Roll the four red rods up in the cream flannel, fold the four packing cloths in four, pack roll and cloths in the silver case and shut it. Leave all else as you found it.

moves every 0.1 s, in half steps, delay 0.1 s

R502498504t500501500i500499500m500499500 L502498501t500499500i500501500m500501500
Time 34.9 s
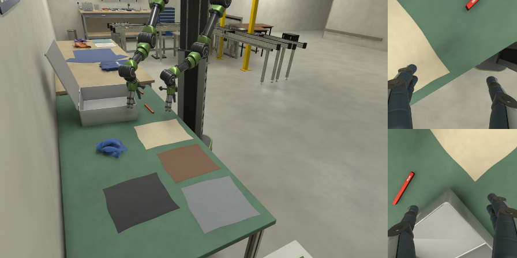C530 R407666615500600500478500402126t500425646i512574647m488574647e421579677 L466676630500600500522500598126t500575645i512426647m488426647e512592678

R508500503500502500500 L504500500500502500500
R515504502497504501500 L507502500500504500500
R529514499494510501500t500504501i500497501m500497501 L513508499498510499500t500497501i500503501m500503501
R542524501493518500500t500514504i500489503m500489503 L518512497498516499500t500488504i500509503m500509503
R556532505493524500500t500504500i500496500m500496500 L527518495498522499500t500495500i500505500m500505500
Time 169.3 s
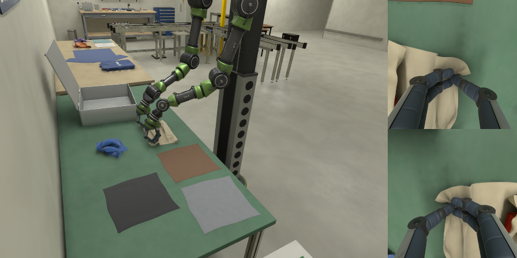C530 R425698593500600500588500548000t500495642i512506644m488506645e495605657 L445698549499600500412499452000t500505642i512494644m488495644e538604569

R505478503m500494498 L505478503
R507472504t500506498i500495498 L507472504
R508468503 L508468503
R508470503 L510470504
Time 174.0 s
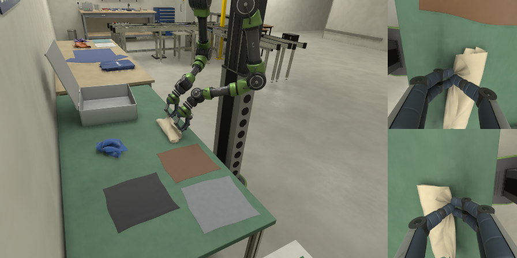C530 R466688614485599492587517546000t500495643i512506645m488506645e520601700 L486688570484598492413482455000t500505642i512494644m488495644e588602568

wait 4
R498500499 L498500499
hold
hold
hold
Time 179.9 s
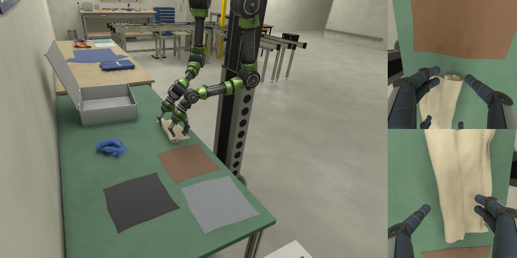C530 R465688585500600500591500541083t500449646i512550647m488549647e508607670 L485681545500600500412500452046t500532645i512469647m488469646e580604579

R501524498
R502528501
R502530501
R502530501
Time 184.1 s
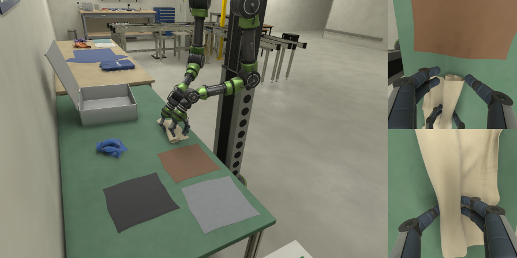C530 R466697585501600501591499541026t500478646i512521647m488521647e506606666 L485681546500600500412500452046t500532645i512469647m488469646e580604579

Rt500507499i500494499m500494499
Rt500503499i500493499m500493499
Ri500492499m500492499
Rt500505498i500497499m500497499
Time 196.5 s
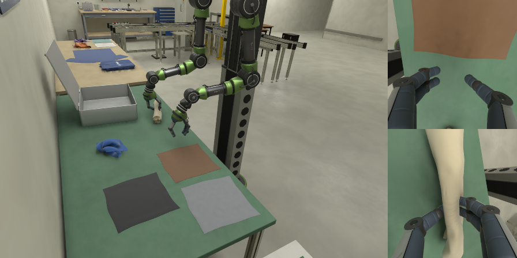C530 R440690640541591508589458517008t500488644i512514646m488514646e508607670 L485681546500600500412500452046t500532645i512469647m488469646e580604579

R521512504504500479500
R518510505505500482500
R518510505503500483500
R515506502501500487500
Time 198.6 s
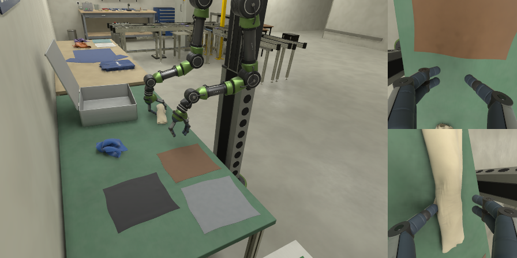C530 R444693640552585510584447516066t500462644i512545647m488545647e504606668 L486681546500600500412500452046t500532645i512469647m488469646e580604579

R497508501499500509500t500473498
R499508502499500509500t500473498
R499510502497500508500t500475498
R501510503497500508500t500476498
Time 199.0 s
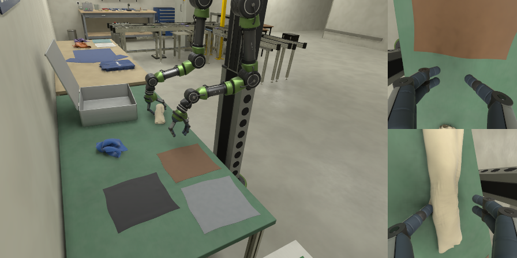C530 R443693640546589509587453516075t500452644i512545647m488545647e507607670 L485681546500600500412500452046t500532645i512469647m488469646e580604579

R502510501497500508500t500479498
R503510502499500509500t500481499
R502510501498500511500t500484499
R503508502498500511500t500488499
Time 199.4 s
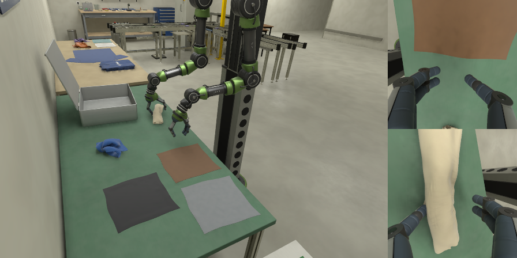C530 R443693640539592507590461517084t500444645i512545647m488545647e512606672 L485681546500600500412500452046t500532645i512469647m488469646e580604579

R503508502497500512500t500491499
R503506502498500515500t500495500
R503502502497500517500t500499500
R504498500497500517500t500503501
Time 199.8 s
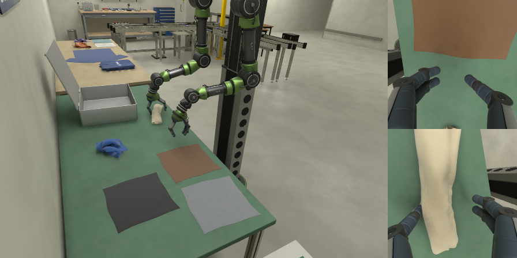C530 R443693640530595506594470517088t500439645i512545647m488545647e517606674 L485681546500600500412500452046t500532645i512469647m488469646e580604579

R504494500497500517500t500507501
R504490500497500517500t500511501
R503484499497500517500t500511500
R503478499497500517500
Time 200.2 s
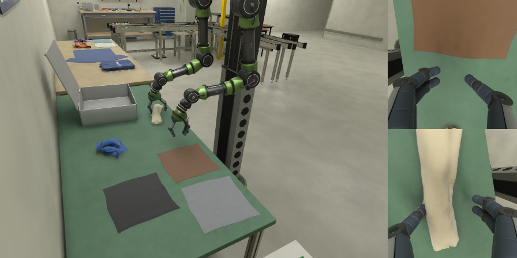C530 R443692640521598504596479518079t500449646i512545647m488545647e522605677 L485681546500600500412500452046t500532645i512469647m488469646e580604579

R503468499497500517500
R503460499498500515500t500502500
R502454497499500513500
R504452498499500513500
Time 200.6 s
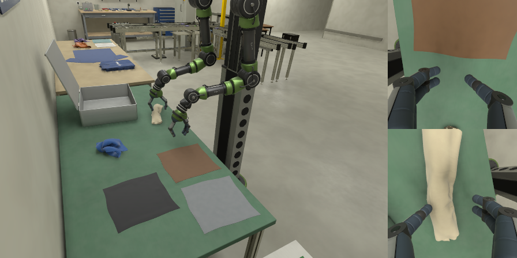C530 R443686640512599502598488518075t500453645i512545647m488545647e527604680 L485681546500600500412500452046t500532645i512469647m488469646e580604579

R504460498498500511500
R503470499
R501482498
R500490500499500502500
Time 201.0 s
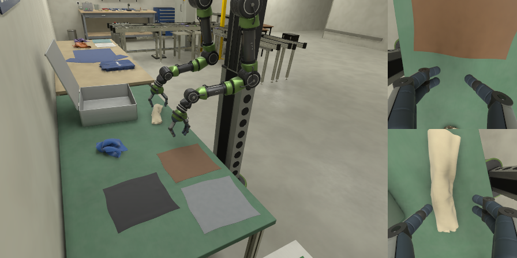C530 R443680639507600501598493518074t500453645i512545647m488545647e530603682 L485681546500600500412500452046t500532645i512469647m488469646e580604579

hold
hold
hold
R504498490500498500500t500501500i500499500m500499500 L499498502
R504498479499496502500t500503500i500497500m500497500 L496498502
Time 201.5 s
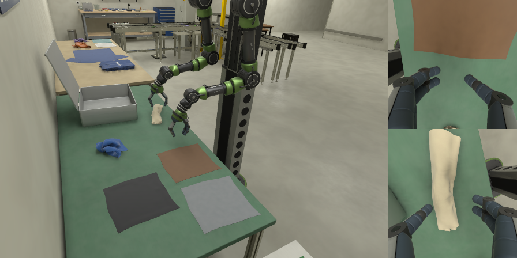C530 R443680639507600501598493518074t500453645i512545647m488545647e530603682 L485681546500600500412500452046t500532645i512469647m488469646e580604579

R504496460501494503500t500504500 L491498506
R506494442500490504500i500497500m500497500 L487498509
R507490424500488504500 L482498510t500499500i500501500m500501500
R507490410498486503500t500506500i500495500m500495500 L476496511m500500501
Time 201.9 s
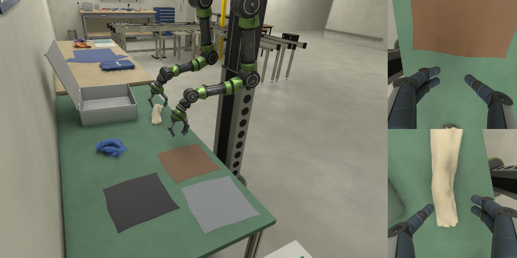C530 R443679632505600501597495522068t500457645i512543647m488542647e526604683 L483681547500600500412500452046t500532645i512469647m488469646e579605578

R505490402497484505500t500505500i500495500m500495500 L472496515t500496499i500503499m500503499
R502488395497482505500t500505500i500495500m500495500 L466496516t500499500i500501500m500502500
R501488397498482506500t500505500i500495500m500495500 L465496518t500496499i500503499m500503499
R497490399500484504500t500505500i500495500m500495500 L462494519t500501500i500499500m500499500
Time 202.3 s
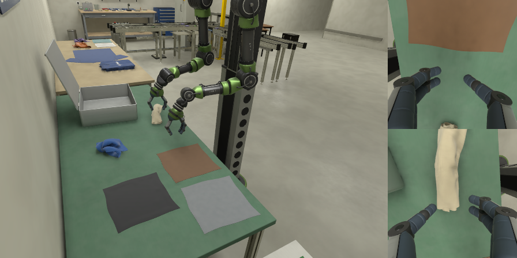C530 R444678616502600501595498531058t500462645i512538647m488538647e518605681 L478681549500600500412500452042t500530645i512471646m488471646e575605576

R492492408498486503500t500505500i500495500m500495500 L460494522t500496500i500503500m500503500
R486494418499488502500t500505500i500495500m500495500 L458494521t500500501i500501501m500501501
R478496430499490502500t500501500i500499500m500499500 L457494523t500497500i500502500m500502500
R471498437500492500500t500504499i500497499m500497499 L457494523t500501500i500499500m500499500
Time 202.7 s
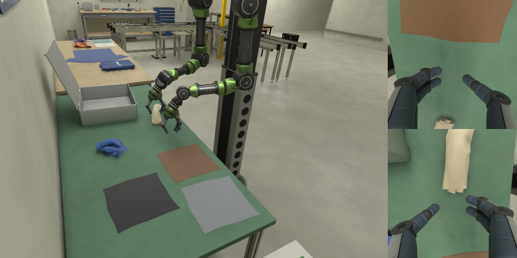C530 R442677601500600501592500539047t500468646i512532647m488532647e510606673 L471680552500600500412500452038t500528645i512473646m488472647e569606574

R462498440498494499500t500503500i500497500m500497500 L456492524i500501500m500501500
R454500438498494499500t500503500 L457494523t500500501i500500501
R447500438499494502500t500506499i500495500m500495500 L457492523502500501500t500496500i500503500m500503500
R443500436499494502500t500501500i500499500m500499500 L458494521t500499500i500501500m500501500
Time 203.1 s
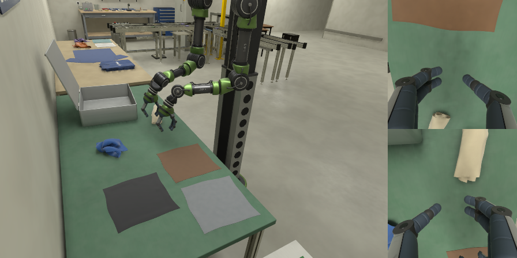C530 R435677590500600501591500542041t500471645i512530646m488529646e503606663 L464679556500600500412500452038t500528645i512473647m488473646e563607573

R441500437500494500500t500504499i500497499m500497499 L461494520
R441500439500494500500t500500501i500498500m500498500 L465494518t500501500i500501500m500501500
R441500444t500502500 L468494517
R445500449499496502500t500500501i500498501m500498501 L470494517
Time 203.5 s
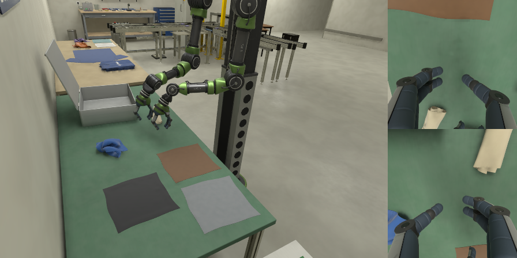C530 R426677579500600501589500546035t500474645i512527646m488526646e493604652 L457678559500600500412500452035t500527645i512474647m488474646e557606573

R452500456t500503500i500498500m500498500 L477496514
R460500463t500499500i500500501m500500501 L481496512t500499500
R470500472500498500500t500499500i500499500m500499500 L486498508
R478500482m500501500 L491498506
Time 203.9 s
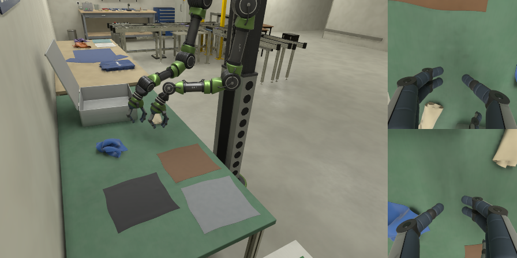C530 R417678572500600501588500547033t500475645i512526647m488525647e486600644 L453678561500600500412500452034t500526645i512475647m488475646e553606573

R489500491m500500499
hold
L501498503
hold
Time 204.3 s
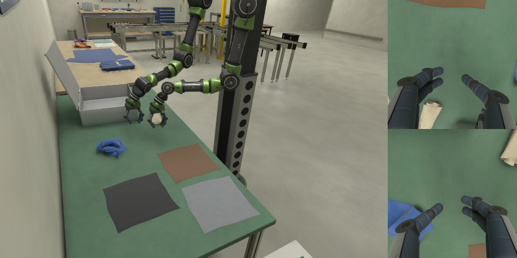C530 R415678570500600501588500547034t500474645i512525647m488525646e485599642 L452678561500600500412500452034t500526645i512475647m488475646e553606573

Rm500500501
hold
B502500500
B510501500
B520503500
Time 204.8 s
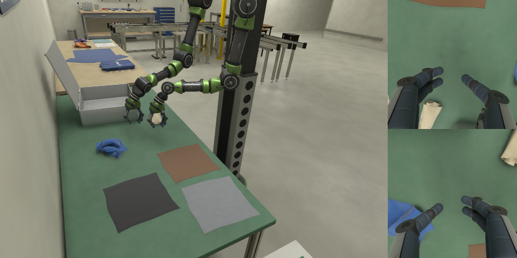C530 R415678570500600501588500547034t500474645i512525647m488526647e483599641 L452678561500600500412500452034t500526645i512475647m488475646e551606572

B530505500
B539506499
B546506499
B550507500
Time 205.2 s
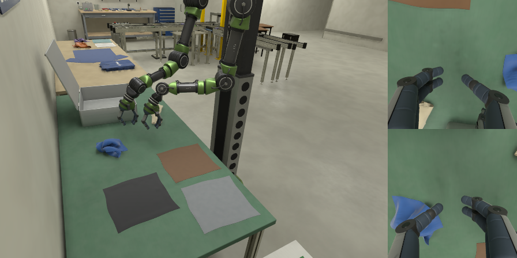C530 R404677562500600501588500547034t500474645i512525647m488525647e470599631 L440677553500600500412500452034t500526645i512475647m488475646e538606562

B552507500
R503496502 B551507499
B549507499
B544507500
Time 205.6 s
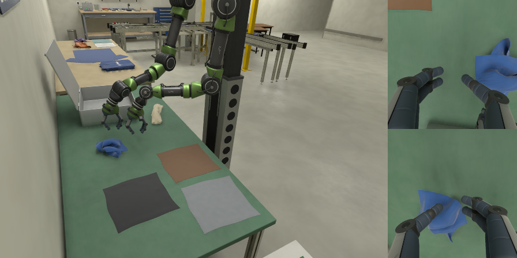C530 R384678548500600501588500547034t500474645i512525647m488525647e452599618 L421678539500600501412500452034t500526645i512475647m488475646e520606549

B538505500
B529504500
B520503500
B510501500
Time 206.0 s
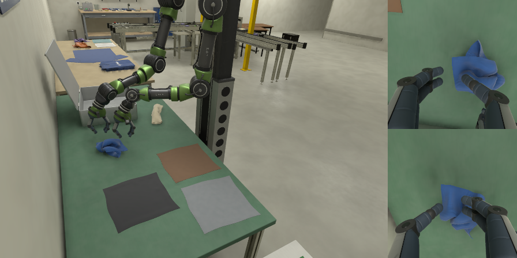C530 R372678538500600501588499547034t500474645i512525647m488525647e442600610 L409678530500600501412500452034t500526645i512475647m488475646e510606541

hold
hold
hold
hold
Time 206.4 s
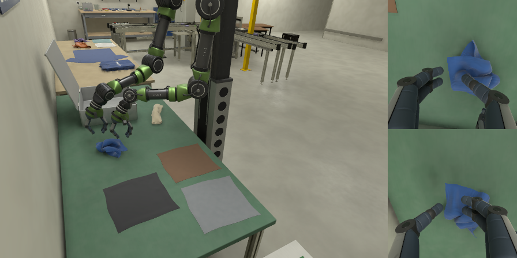C530 R372677538500600501588500547034t500474645i512525647m488525647e441600610 L408677530500600500412500452034t500526645i512475647m488475646e509606540

hold
hold
hold
hold
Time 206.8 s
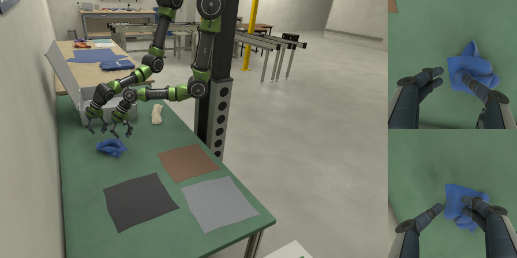C530 R371678538500600501588500547034t500474645i512525647m488525647e441599610 L408678529500600501412500452034t500526645i512475647m488475646e508606540

hold
R503504502 L503504502500498500500
R502512501t500501500m500499500 L502512501500496500500
R500524500500502500500 L500524500500490500500t500496499i500503499m500503499
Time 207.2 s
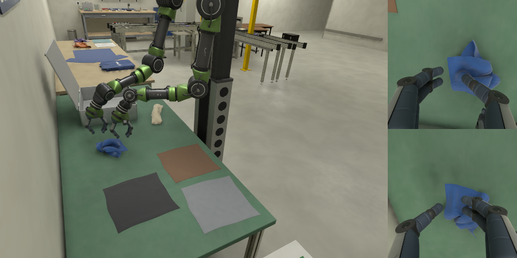C530 R371678538500600501588500547034t500474645i512525647m488525647e441599610 L408678529500600500412500452034t500526645i512475647m488475646e508606540

R500532500 L500534500500488500500t500497500i500503500m500503500
R502540501 L502542501499484502500i500502500m500502500
R504546500497502501500 L506548502499482502500t500495498i500504499m500504499
R504550500 L506550502499482502500t500499500i500501500m500500501
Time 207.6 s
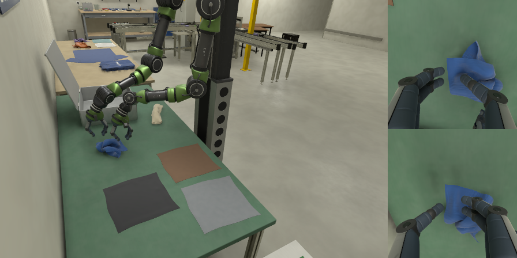C530 R371684538500600501589500546033t500475645i512525647m488525647e439598608 L408684529500600500416500446029t500523645i512477646m488477646e506606540

R504548500497504501500 L506548502499484502500t500496499i500503499m500503499
R502542501 L503542502500488500500t500500502i500501501m500501501
R502536501 L502536501500490500500t500499500i500502500m500502500
R502528501 L502528501t500494498i500505499m500505499
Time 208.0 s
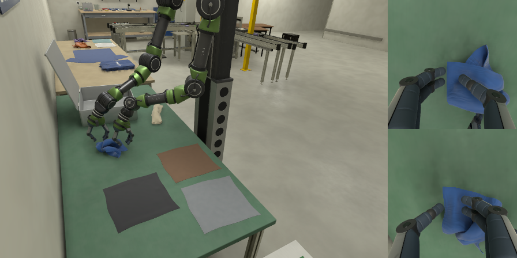C530 R371692538500600500589500545033t500475645i512525647m488525647e436596604 L408692529500600500421500438023t500520645i512480646m488480646e503606541

R502522501 L502522501t500498500i500501500m500501500
R503518502 L502518501t500501501
R502514501 L502514501t500504502i500498501
R502512501 L502514501
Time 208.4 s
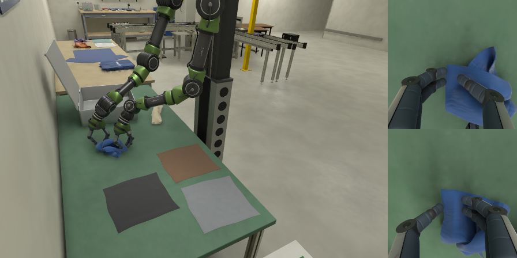C530 R371696538500600499589500545033t500475645i512525647m488525647e435595602 L408696529499600500422500437020t500519645i512481646m488481646e502605541

R502510501 L502510501
R502506501 L502508501
R502504501i500499500 L502506501
hold
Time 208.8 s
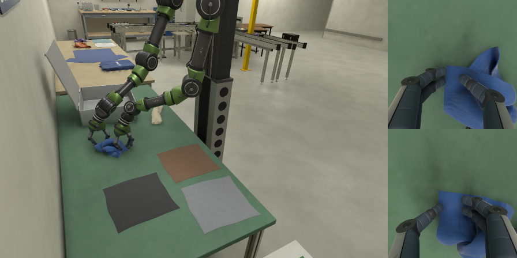C530 R371698538500600499589500545032t500475645i512525646m488524647e433593601 L408698529499600500422500437023t500520646i512481646m488481646e501605541

hold
hold
hold
R504504505m500499500 L500502500
R506504506t500508498i500494499m500493498 L499502497t500492498i500505499m500505499
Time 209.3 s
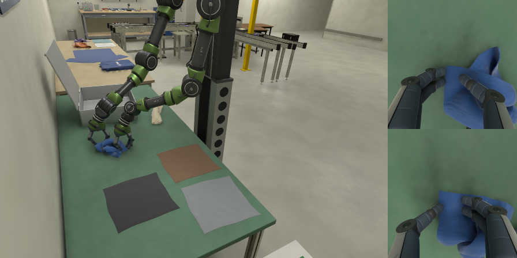C530 R371698537500600499589500545032t500475645i512524646m488524647e433593600 L408698529499600500422499437022t500520645i512481646m488481646e501605541

R508504505t500516495i500488497m500487496 L498502496t500485494i500512496m500511496
R508502505t500521492i500484495m500483495 L498502496t500479490i500517494m500516494
R508500505t500517493i500486495m500486495 L497500498t500483492i500514495m500514495
R507498504t500511496i500489497m500489497 L497498498t500490496i500509497
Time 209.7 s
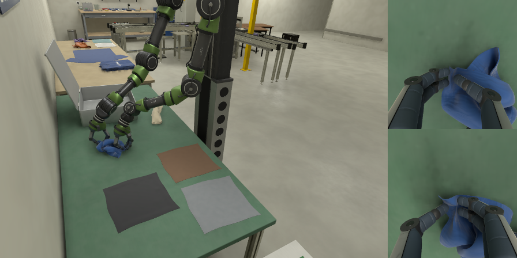C530 R372698538500600500589500545003t500491640i512512643m488511643e434594602 L408698529500600500422500437000t500505639i512492643m488491643e500605540

R507498504t500507498i500492498m500492498 L497498498i500507498m500508498
R508498505t500506499i500493499 L497498498t500492497i500508498
R508498505t500507498i500492498m500492498 L497498498t500491496i500509497m500509497
R508498505t500508497 L497498498t500490496m500510497
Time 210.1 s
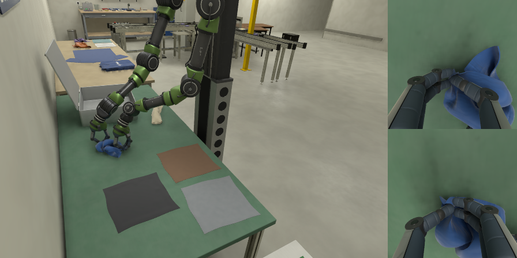C530 R373698538500600499589500545000t500495640i512508643m488508643e435595603 L407698528499600500422500437000t500505640i512493644m488492644e499605540

R507498504i500491497m500491497 Li500509496
R507498504t500509496m500490496 Lm500510496
R507498504i500490496 Lt500489495i500510496m500511496
R507500504t500510496
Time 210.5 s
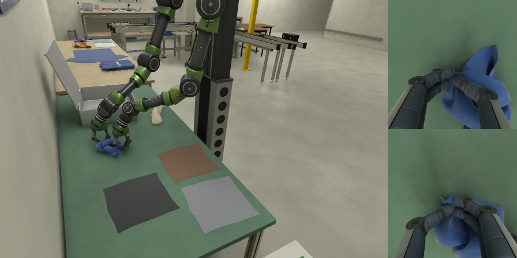C530 R374698539500600499589501545000t500495640i512508644m488507644e437596604 L406698528499600500422500437000t500505641i512493644m488492644e499605540

R507500504i500490496
Rm500490496 Lt500488494i500511495m500511495
hold
Rt500510495
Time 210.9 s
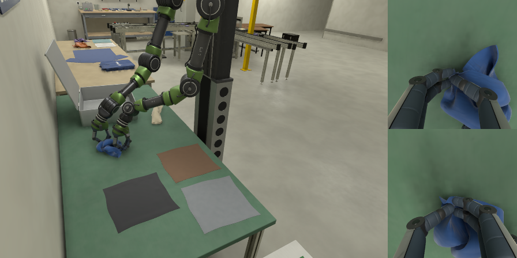C530 R375698539500600499589501545000t500495641i512508644m488507644e437596604 L407698528499600500422500437000t500505641i512493644m488492645e499605540

Rt500511495i500489496m500489495
hold
hold
Ri500489495
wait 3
R502496501 L503496499
R502490504500502500500 L503490499
R501480506500504500500 L506480499
R502468508500506500500 L507470500500502500500
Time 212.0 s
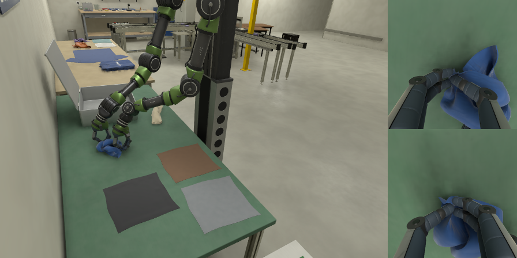C530 R375697540500600500590500544000t500495641i512508645m488507644e438597606 L407697528499600500422500437000t500505641i512493644m488492645e500605540

R504460509500508500500 L508460498
R506456513500508500500 L508456498500504500500
R506452513500510500500 L510454499
R507452516500510500500 L508452498500504500500
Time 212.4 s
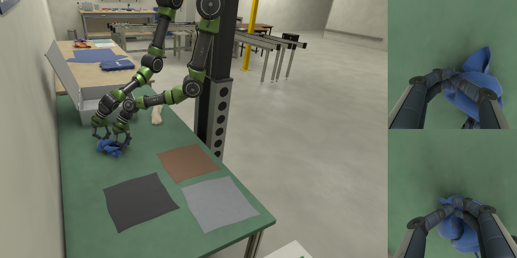C530 R375691541500600500592500540000t500495641i512508645m488507644e442600610 L408691527499600500421500438000t500505641i512493644m488492645e504606540

R505452518500512500500m500489495 L508452498
R507452519500512500500 L511452497498504499500
R509450523500514500500 L511450497498506499500
R511446524500516500500 L511448497500506500500
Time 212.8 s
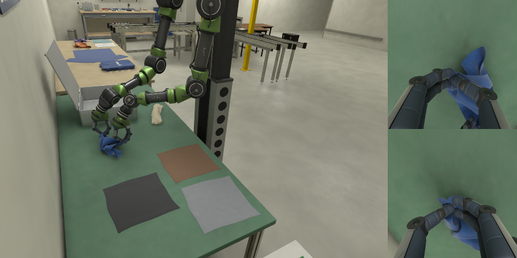C530 R376683544500600499594500534000t500495641i512508645m488507645e446602615 L409683527500600500420500440000t500505641i512493644m488492645e508606540

R515444528500520500500 L511444497500506500500
R515442528500520500500 L511442497500508500500
R517442532503522499500 L513442499500508500500
R517440532503522499500 L514440497500508500500
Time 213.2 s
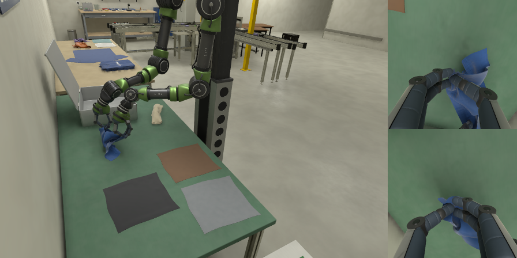C530 R378674548500600499597501524000t500495641i512508645m488507645e450604620 L411674526499600500418499443000t500505641i512493644m488492645e512606540

R520440532501522498500 L511440497500508500500
R520440532500522500500 L514442497501508498500
R521444530500522500500 L513444499500508500500
R521444527500522500500 L513444499500508500500
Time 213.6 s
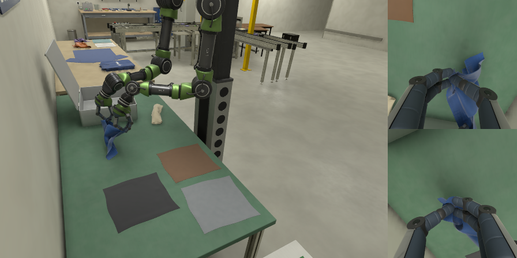C530 R381664554500600499599500511000t500495641i512508645m488507645e453605624 L413664526500600500415500447000t500505641i512493644m488492645e515607540

R522446526500522500500 L512444500500508500500
R521446523500522500500 L512444500500508500500
R523444524501524498500 L512444500500508500500
R524442525503524499500 L514442500500508500500
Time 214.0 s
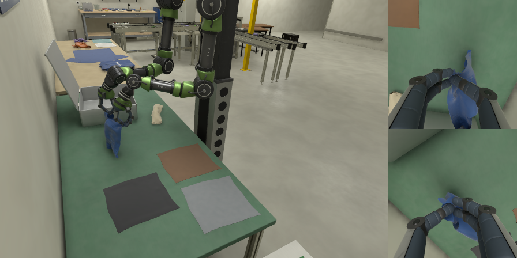C530 R384655558500600499600500498000t500495641i512508645m488507645e455605626 L414655526499600500413499451000t500505641i512493644m488492645e516607541

R527440524501526498500 L513442501500508500500
R527440524500526500500 L513440501498508499500
R527442524500526500500 L513442501500508500500
R526444523500524500500 L513442501500510500500
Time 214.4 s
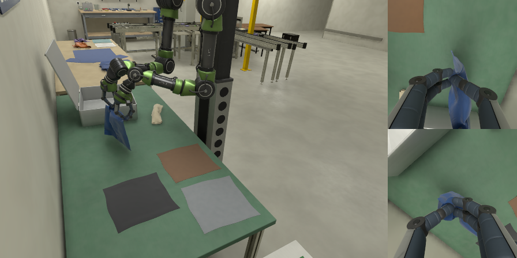C530 R388646562500600499599500483000t500495641i512508645m488507645e457606627 L416646526499600500411499455000t500505641i512493644m488492645e517607541

R524448522503524499500 L513446501500508500500
R523452519501522498500 L513450501500508500500
R520458517500520500500 L512458500500506500500
R518464516500516500500 L509464501500506500500
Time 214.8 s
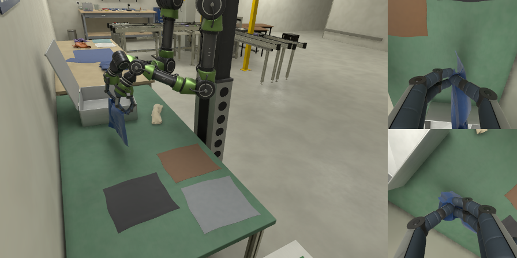C530 R392637565500600500595500470000t500495641i512508645m488507645e457606628 L418637526499600500409499459000t500505641i512493644m488492645e517607541

R513472513500512500500 L508472503
R511480509 L506480502
R507488504501504498500t500511495i500488495m500489495 L504490500499502497500
hold
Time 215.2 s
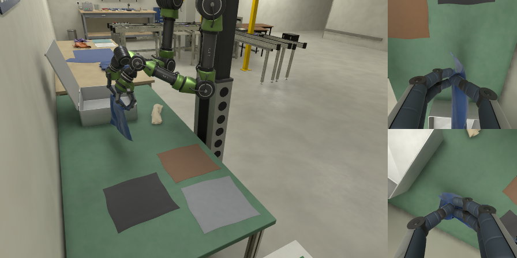C530 R394633567500600499593500464000t500495641i512508645m488507645e457606628 L419633526499600500408499461000t500505641i512493644m488492645e517607541

L502498501
Rm500488495 L502498501500500500500
Rt500512494
hold
